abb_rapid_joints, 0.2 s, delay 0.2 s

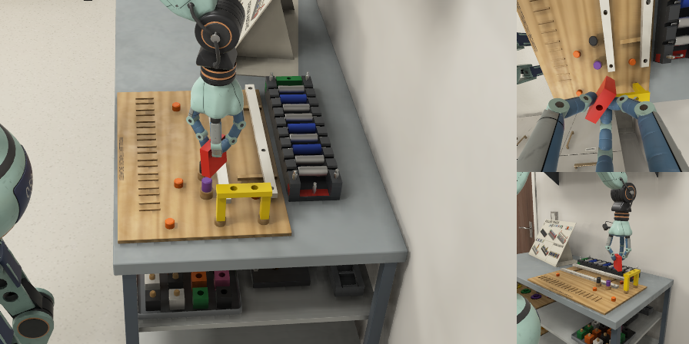R joints 12 23 108 3 46 23, 456 -92 1020, 0 2 -100, 80 -61 -1, 13, tips 0 -18 148, 8 10 144, -7 10 144. Torso joints 320. Base. Camera 340 -1303 1951, 13 77 -63, 99 -11 6
MoveAbsJ [12.0,22.6,107.9,2.6,46.0,23.5], vmax, fine, tool0;
g_MoveTo 13.2;
Set_thumb [0.0,-18.0,147.6];
Set_index [7.8,10.3,143.8];
Set_middle [-7.4,10.5,144.2];
Set_torso [320.0];
Set_base [0.0,0.0,0.0];

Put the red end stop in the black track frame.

MoveAbsJ [8.8,37.0,81.9,4.7,58.0,56.3], vmax, fine, tool0;
g_MoveTo 0.0;
Set_thumb [0.0,-1.4,140.1];
Set_index [-0.4,-0.5,137.0];
Set_middle [0.8,-1.0,137.3];
Set_base [-0.1,-0.1,0.0];
